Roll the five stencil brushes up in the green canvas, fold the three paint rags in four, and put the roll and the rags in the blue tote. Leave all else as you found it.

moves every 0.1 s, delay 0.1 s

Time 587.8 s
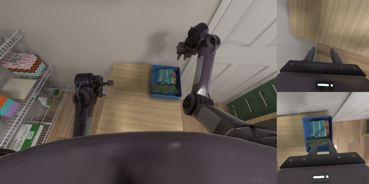C561 R573632384502597525600500491046e562604290 L449647334503594535500535406064e449623228

R512500486502500499534 L496498494
R512500485502500499500 L496498494
R511499485502500500500 L496498494
R510499487502500500500 L497498494
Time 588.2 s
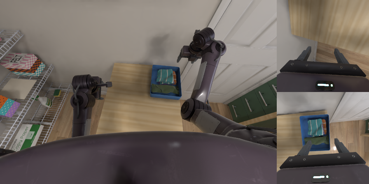C561 R578632378502596529600500491080e560608285 L448646332503594535500535406080e450623226

R509500489502500500500 L497499495501500500500
R506499491 L497499496
R504499494
R502499497
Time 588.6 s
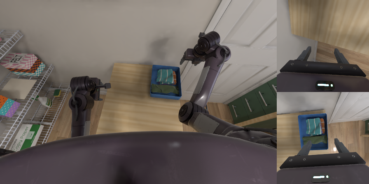C561 R581632375502595530600500491080e558610283 L447646330503593536500536407080e451623224

hold
hold
hold
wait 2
L499499498
